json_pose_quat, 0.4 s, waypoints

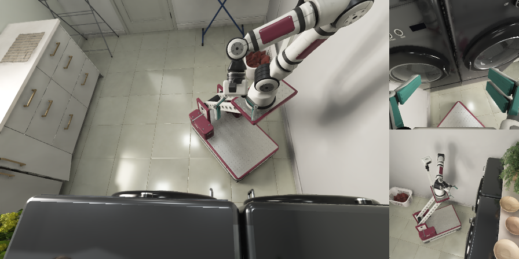R 302 -329 1359, 58 -46 -68, -72 -67 -16, 120. Camera 531 -583 1984, -42 16 -90, 57 81 -12
{"arm": {"position": [0.302, -0.329, 1.359], "rotation": [0.090, 0.825, -0.396, 0.392], "gripper": 0.120}}

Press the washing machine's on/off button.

{"arm": {"position": [0.439, -0.336, 1.326], "rotation": [0.106, 0.866, -0.372, 0.317]}}
